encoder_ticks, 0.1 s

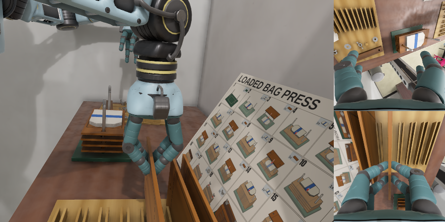R joints 92 50 -101 86 91 -80 -148, 537 -275 143, 3 1 -100, -100 -7 -3, 0, tips 19 -6 129, 19 8 130, -19 8 131, -19 -7 130. L joints 67 74 -51 93 -73 102 -74, 448 357 265, -4 -37 -93, -9 -92 38, 112, tips 19 71 128, 19 -72 128, -19 -71 128, -19 71 128. Torso joints 740. Base. Camera 517 -639 333, 10 96 -27, 99 -7 10
3097,2620,904,3028,3087,1141,359,0,19,-6,129,19,8,130,-19,8,131,-19,-7,130,2807,2892,1467,3109,1214,3204,1203,112,19,71,128,19,-72,128,-19,-71,128,-19,71,128,740,0,0,2048

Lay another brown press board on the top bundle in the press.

3151,2611,952,2992,3165,1036,386,0,19,20,111,19,-32,96,-19,-33,94,-19,33,95,2807,2891,1467,3108,1213,3204,1203,112,19,72,127,19,-72,128,-19,-72,128,-19,72,128,740,0,0,2048
